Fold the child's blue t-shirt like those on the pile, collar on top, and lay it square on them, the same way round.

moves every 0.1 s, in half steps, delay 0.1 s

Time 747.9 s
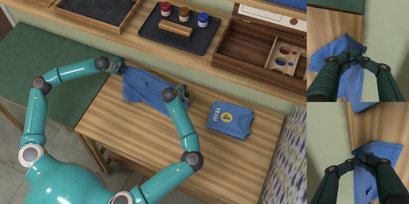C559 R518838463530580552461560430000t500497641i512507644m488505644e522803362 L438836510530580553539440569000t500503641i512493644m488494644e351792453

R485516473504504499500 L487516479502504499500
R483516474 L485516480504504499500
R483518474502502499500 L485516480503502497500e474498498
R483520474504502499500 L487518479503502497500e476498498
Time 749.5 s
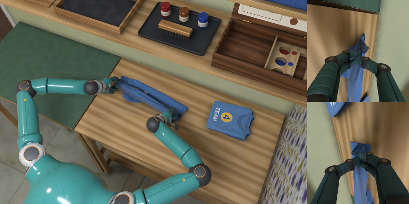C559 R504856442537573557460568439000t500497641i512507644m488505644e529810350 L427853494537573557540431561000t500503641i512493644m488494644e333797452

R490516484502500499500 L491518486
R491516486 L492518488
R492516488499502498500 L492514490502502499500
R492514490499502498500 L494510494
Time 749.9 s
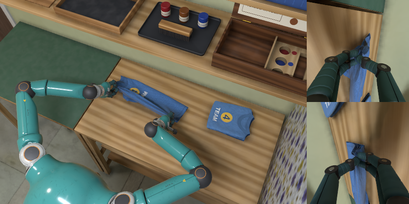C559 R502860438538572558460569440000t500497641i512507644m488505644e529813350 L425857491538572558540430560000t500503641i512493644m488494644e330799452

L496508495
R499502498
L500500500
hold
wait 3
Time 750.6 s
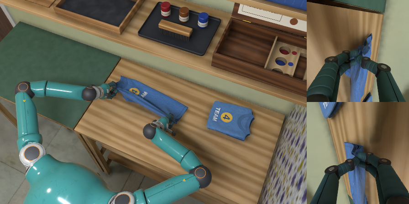C559 R501861438538572558460569440000t500497641i512507644m488505644e529813350 L424858490538572558540430560000t500503641i512493644m488494644e330800452

hold
R499504496 L497504497
R496508493 L496508495e497496499
R495510491 L495510491498500501500
R492512490 L494512489
R492514488 L492514490
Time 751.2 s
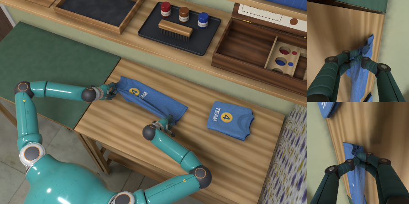C559 R500862437538572558460569440000t500497641i512507644m488505644e529814349 L424860489538572558540431560000t500503641i512493644m488494644e329799452

R492514488499500503500 L492514488
R492514488e498498501 L492514488498500501500
R491516486498500501500 L492516488
R491514486498502501500 L492516488498500501500
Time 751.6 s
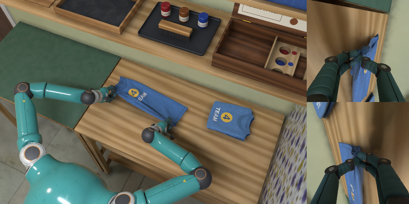C559 R498865434538573557460569439000t500497641i512507644m488505644e530815349 L422863487538573557540431560000t500503641i512493644m488494644e328801452

R491516486 L492516488
R492514488498500501500 L492514488499500503500
R494512489 L492512490
R495510491 L493510492
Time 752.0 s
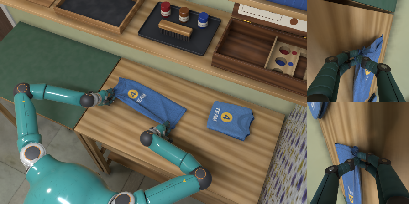C559 R496869431538574556459568439000t500497641i512507644m488505644e530816349 L420866484537574556541432561000t500503641i512493644m488494644e327802452

R496510493 L494508494498502501500
R496506495499500503500 L497506497
L499502498500500500500
R500500500500500500500
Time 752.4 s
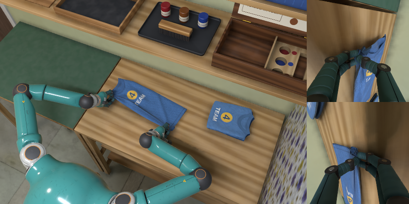C559 R495870429537574556459567438000t500497641i512507644m488505644e530817348 L419868483538574555542433561000t500503641i512493644m488494644e326802451

hold
hold
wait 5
R499498498t500526482i500476487m500478487 L500500500498500501500t500474481i500524486m500523486
R499498496498500501500t500515491i500486493m500487493 L499500498t500485491i500514493m500514493
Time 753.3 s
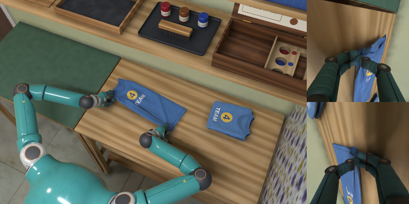C559 R495870429537574556459567438000t500497641i512507644m488505644e530817348 L419868482537574555542433562000t500503641i512493644m488494644e326802451

R499498496497502503500t500498501i500499500m500501500 L499498496497500503500t500502501i500501500m500499500
R499498496495502504500t500487504i500508502m500510502 L497498497495500504500t500512504i500492502m500491502
R496498495495500504500t500485505i500510503m500511503 L497498497495502504500t500515504i500490502m500489502
R496500493493500504500t500485504i500510502m500510502 L497498497495502504500t500514504i500490502m500490502
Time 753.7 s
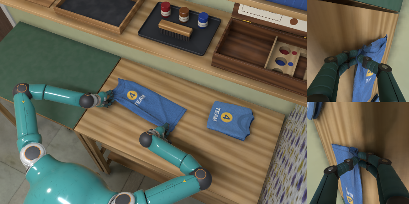C559 R495870428536577553457564436007t500488644i512512646m488512646e530816348 L419868482536577553543436564007t500512644i512488646m488488646e326802451

R496500493493500504500t500492501i500507501m500507501 L496498495493500504500t500508501i500493501m500493501
R496498495493500504500i500504500 L496498495493500504500t500504500i500496500m500496500
R497498497493500504500t500498500i500504500m500503500 L499500496493500504500t500503499i500496500m500496500
R497500497493500504500t500497500i500504500m500504500 L499500496491500505500t500503500i500496500m500496500
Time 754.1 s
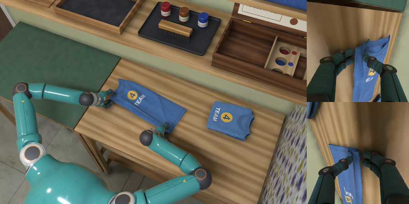C559 R494870427533580549455559434021t500480645i512518647m488519647e530816349 L418868481534580549545440566021t500520646i512482647m488482647e326801451

R497500497493500504500t500497500i500504500 L499498496493500504500t500503500i500496500m500496500e506490500
R497498497493500504500 L497498499495500504500e508488499
hold
R500500500m500501500 L500500500t500501500
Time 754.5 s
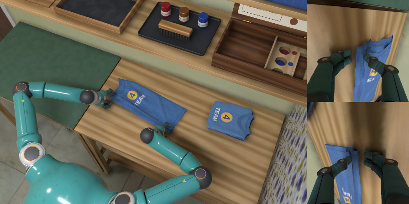C559 R493870426531584545453554431028t500477645i512522647m488522647e529815349 L418868480531584545547445569028t500523645i512478647m488478647e328799451

hold
hold
R499492496t500499500i500501500m500501500 L497490497500498500500t500501500i500499500
R498484494500498500500t500498500 L494480494m500499500
R497478492500496500500m500501500 L495474491500496500500t500501500
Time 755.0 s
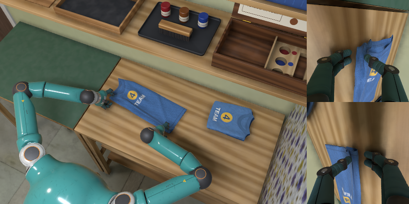C559 R493869426531584545453554431029t500476645i512523647m488523647e530814349 L417866480531584545547445569030t500524646i512477647m488477647e327798451

R497476491500496500500t500498500i500502500m500502500 L494474489500494500500t500502500i500498500m500498500
R497476492500496500500i500501500 L496476487500494500500
R496480495500494500500i500502500 L496482487498492501500m500498500
R497486497497490499500t500499500 L497488486496488499500
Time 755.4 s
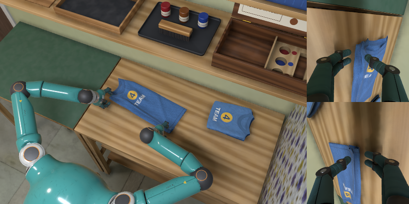C559 R492863424529584546455555429033t500474646i512524647m488524647e530811346 L416861477529584547544445571033t500526646i512475647m488476647e326796450

R498490501494486500500t500499500m500501500 L499492484494486500500t500501500i500499500
R499494503492484501500e502484493 L500494481492484501500m500499500
R498494501491482499500t500498500i500501500m500502500 L504494480491482499500t500502500i500498500m500499500
R496494501491480499500t500499500 L506494479491480499500
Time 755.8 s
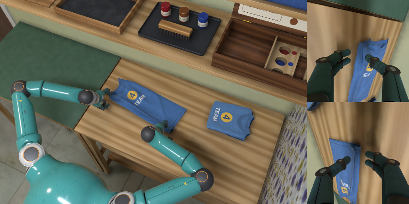C559 R492861424524586545464551422035t500473646i512525647m488525647e531808345 L416859473524586545535449579035t500527646i512475647m488474647e329795451

R498496501491480499500t500498500i500502500m500502500 L505496477489480499500m500498500
R499496503489480499500t500499500 L507494477489480499500t500501500i500499500
R497494503489478499500t500498500 L509494476489478499500t500501500i500499500
R497494503489478497500t500499500m500501500 L511494475489478499500t500501500i500499500m500499500e528488503
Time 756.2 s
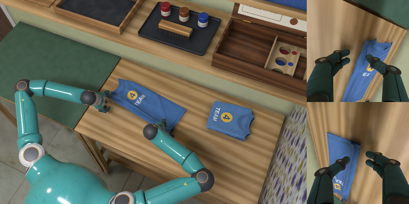C559 R491861424519589542475546415038t500472646i512527647m488527647e531807345 L417858469519589542523454586038t500528646i512473647m488473647e332794451

R497494503489478497500t500499500i500502500m500501500 L514496472489478499500t500502500i500498500m500499500
R497494503489478499500t500499500 L515496470489478499500m500499500
R497496503489478499500m500502500 L520496470489478499500m500498500
R497496505489478499500t500499500 L521496470489478499500i500499500
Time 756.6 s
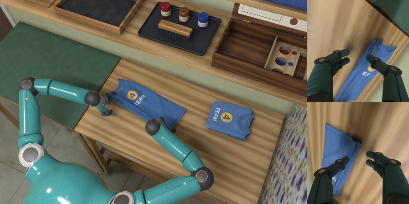C559 R490859425513592537491539408040t500471646i512528647m488528647e530806346 L419857462513592537507462592041t500530646i512472647m488472647e339792452

R496496508489478499500t500498500i500501500 L523496467489478499500t500501500i500499500m500498500
R496496508489476497500 L525496466489478499500i500499500
R496496508489476497500i500502500m500501500 L528496465489478499500t500502500i500498500
R496496508489478499500 L530496465489478499500m500499500
